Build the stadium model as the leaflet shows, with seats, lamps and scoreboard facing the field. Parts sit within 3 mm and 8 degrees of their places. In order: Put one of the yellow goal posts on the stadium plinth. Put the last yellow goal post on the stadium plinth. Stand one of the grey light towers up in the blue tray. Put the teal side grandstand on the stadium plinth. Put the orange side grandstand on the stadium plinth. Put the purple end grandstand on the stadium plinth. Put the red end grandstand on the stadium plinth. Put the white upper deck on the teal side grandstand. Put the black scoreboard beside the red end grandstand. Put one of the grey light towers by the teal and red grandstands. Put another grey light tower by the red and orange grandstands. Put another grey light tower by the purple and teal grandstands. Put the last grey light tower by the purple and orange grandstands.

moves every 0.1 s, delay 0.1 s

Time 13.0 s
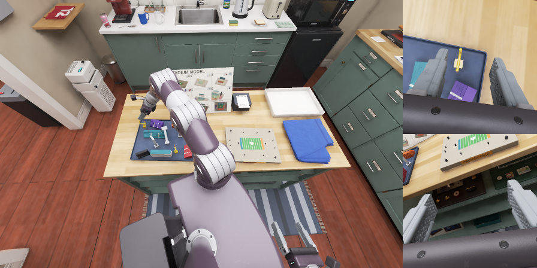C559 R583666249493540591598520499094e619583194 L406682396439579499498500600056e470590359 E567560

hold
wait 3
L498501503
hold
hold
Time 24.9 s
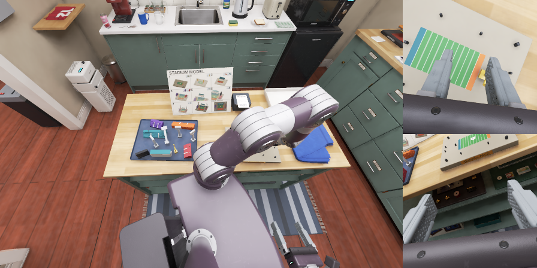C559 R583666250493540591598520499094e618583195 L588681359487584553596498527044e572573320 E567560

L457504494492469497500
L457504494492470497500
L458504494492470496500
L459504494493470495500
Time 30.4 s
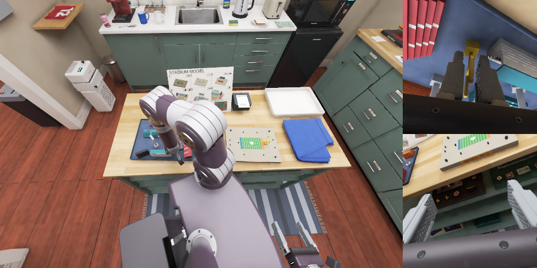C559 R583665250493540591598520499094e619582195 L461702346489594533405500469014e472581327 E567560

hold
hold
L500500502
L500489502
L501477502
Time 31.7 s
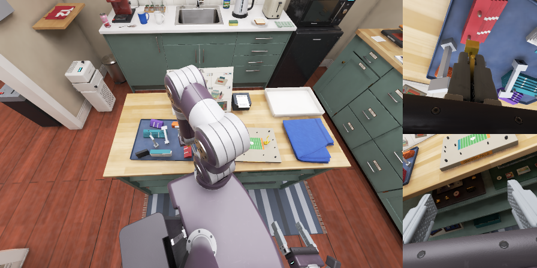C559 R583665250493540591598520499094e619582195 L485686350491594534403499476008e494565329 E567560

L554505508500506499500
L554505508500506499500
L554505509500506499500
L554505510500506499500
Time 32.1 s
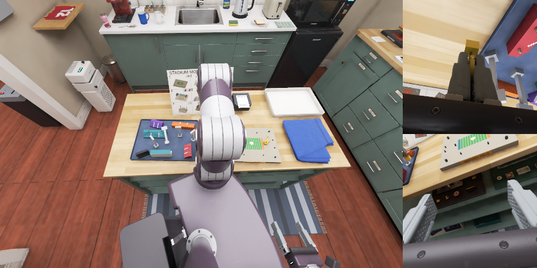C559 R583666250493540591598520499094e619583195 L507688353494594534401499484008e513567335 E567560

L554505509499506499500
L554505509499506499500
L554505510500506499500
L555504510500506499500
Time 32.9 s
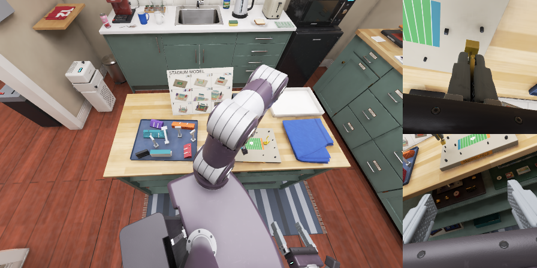C559 R583666250493540591598520499094e618583195 L552690359499594534400500500008e547570335 E567560

L516509504
hold
L502502501500501500500
hold
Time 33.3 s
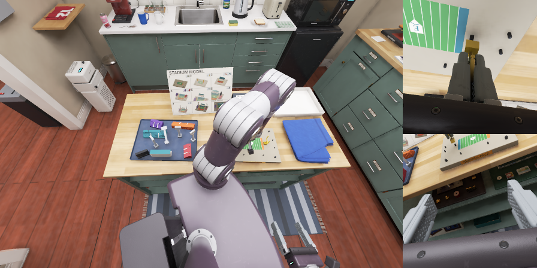C559 R583666249493540591598520499094e618583194 L559693360501594534400500502008e552573335 E567560

L502502502
L502504503
L501506503
L501507503
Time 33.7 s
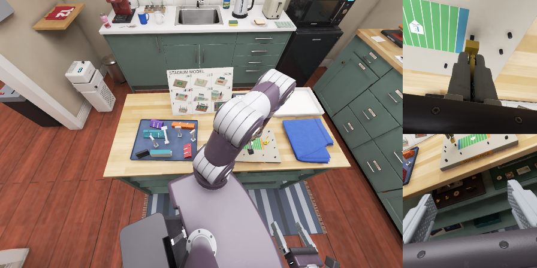C559 R583666250493540591598520499094e618583195 L559693360501594534400500503008e552574335 E567560

L501507502
L501507502
L502507502
L502507502
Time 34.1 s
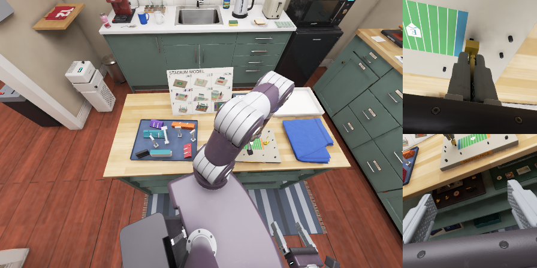C559 R583666250493540591598520499094e618583194 L559696360501594535400500503008e552576336 E567560

L501507502
L501507502
L501507502
L501507501
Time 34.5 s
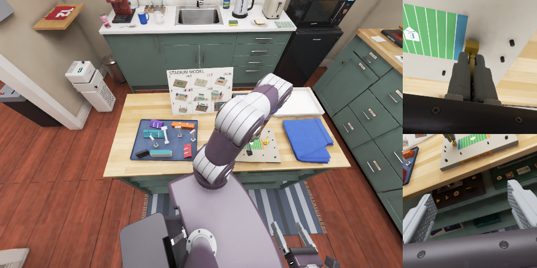C559 R583666250493540591598520499094e618583194 L559698360501594535400500503008e553578336 E567560

L501507501
L501502502
hold
R501501504
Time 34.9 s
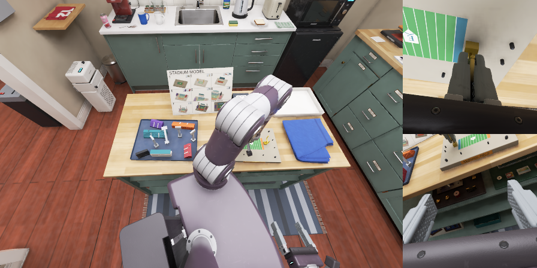C559 R583666250493540591598520499094e619583195 L559699360501594535400500503008e553579337 E567560

hold
hold
hold
L501502502500500500523
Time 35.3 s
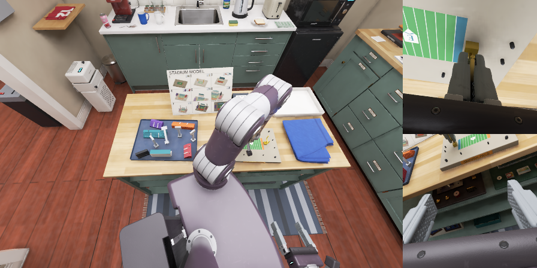C559 R583666250493540591598520499094e618583195 L559699360501594534400500503008e553579336 E567560

hold
hold
hold
L502495502
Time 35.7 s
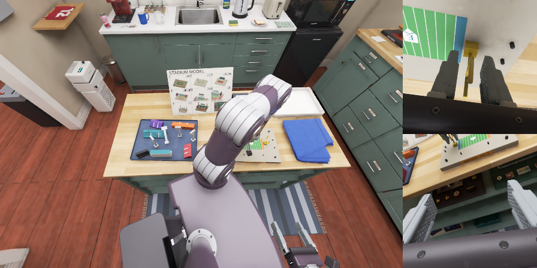C559 R583666250493540591598520499094e618583195 L559699360502594534400501503031e553579336 E567560

L502482502
L498469503500501500500
L491461505498505500500
L480465509494512501505
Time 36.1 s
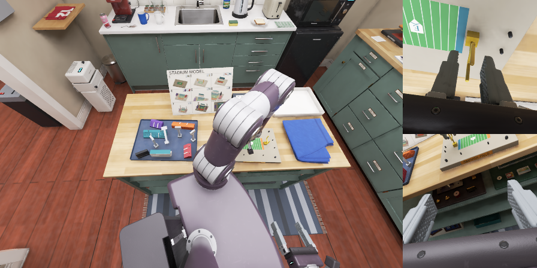C559 R583666250493540591598520499094e618583194 L559691360502594535400501504031e550571335 E567560

L465480515491520502500
L454494519489525503504
L448500520488528504500
L447501519488529506504
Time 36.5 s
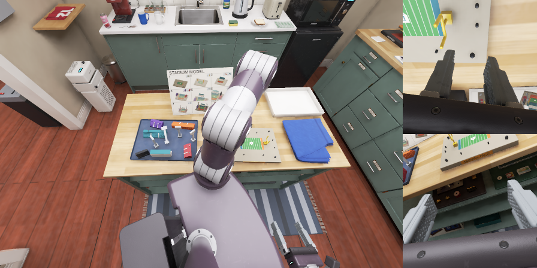C559 R583666250493540591598520499094e618583195 L545680365508597523404501529040e533561337 E567560

L446501518490528508500
L445502519490528509503
L444502521491528510500
L443501521492528510504
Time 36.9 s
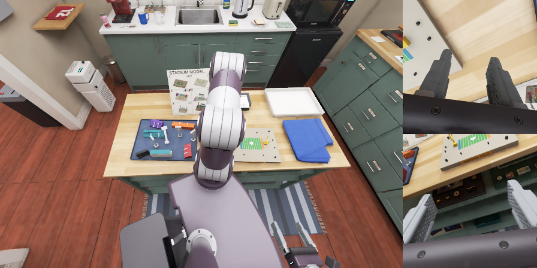C559 R583666250493540591598520499094e619583195 L523680372505600505425501566047e517564342 E567560

L442500521493528511500
L442499522494529512504
L443499523496529513500
L443499524497528514504
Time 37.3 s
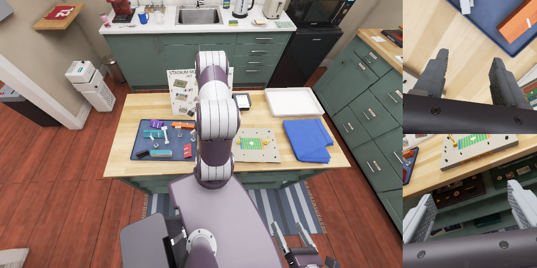C559 R583666249493540591598520499094e619583194 L499679380491600495458501591055e508567348 E567560

L443499525498528514500
L447506524499527513500
L456520520500522511500
L470532515501515508500
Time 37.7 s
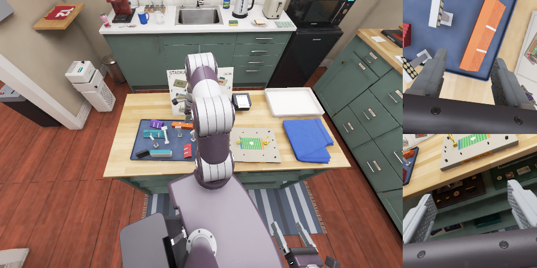C559 R583666249493540591598520499094e619583194 L475679389473596499497500600059e501572352 E567560

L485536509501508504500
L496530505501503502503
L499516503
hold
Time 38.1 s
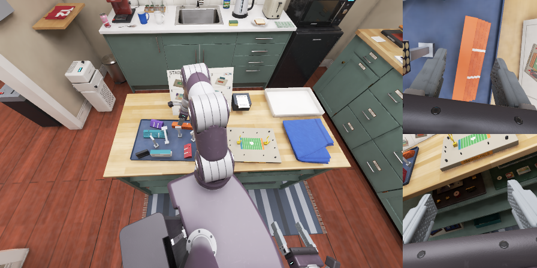C559 R583666249493540591598520499094e619583194 L468692392467594504511500599062e497583356 E567560

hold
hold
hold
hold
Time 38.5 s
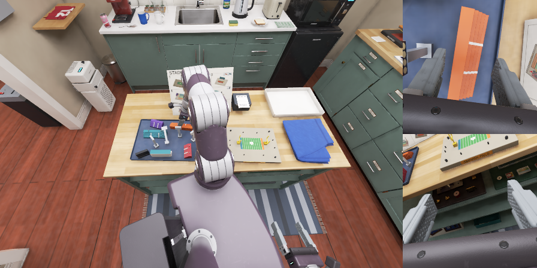C559 R583666249493540591598520499094e619583194 L467692392466594505511499599062e497584356 E567560

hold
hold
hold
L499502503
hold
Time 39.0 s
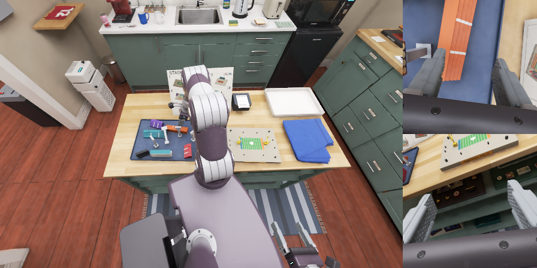C559 R583666249493540591598520499094e619583194 L467693392466594505511499599062e497584356 E567560

hold
hold
L500488502
L497477501499500498500
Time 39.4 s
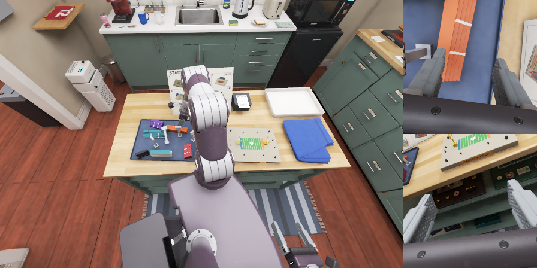C559 R583666249493540591598520499094e619583194 L467692392466594505511499599062e497584356 E567560

L484482498498501489500
L469496494496502481500
L461511493496502478500
L464522494497502479497
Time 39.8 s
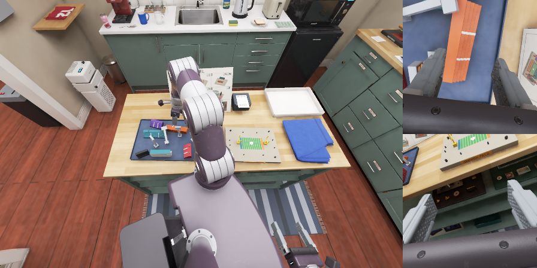C559 R583666250493540591598520499094e618583195 L458686390484599502513500599062e488576355 E567560

L478530497499502486497
L492531500
L500521501
hold
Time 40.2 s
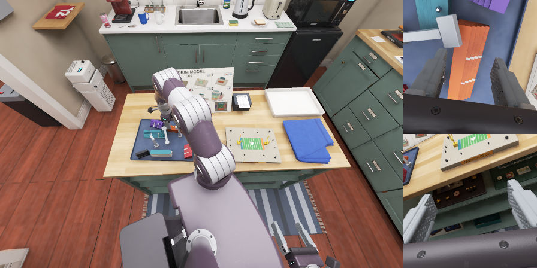C559 R584666249493540591598520499094e620583194 L451697388501600500515500599059e475587355 E567560

hold
hold
hold
hold
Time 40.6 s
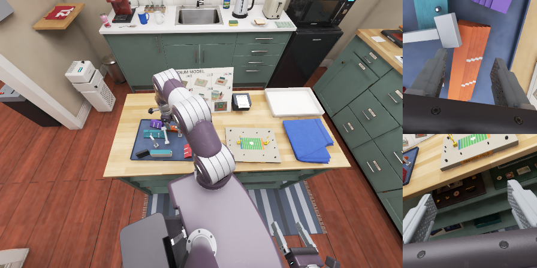C559 R583666249493540591598520499094e619583194 L450698388500600500515500599059e474588356 E567560

hold
hold
hold
L500499502
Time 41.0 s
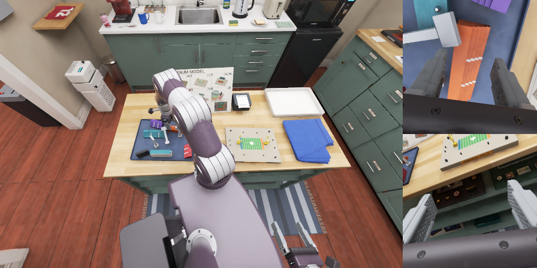C559 R583666249493540591598520499094e619583194 L450698388500600500515500599059e474588356 E567560

L500488502
L501476502
L505464502500502500500
L512460500499504500497
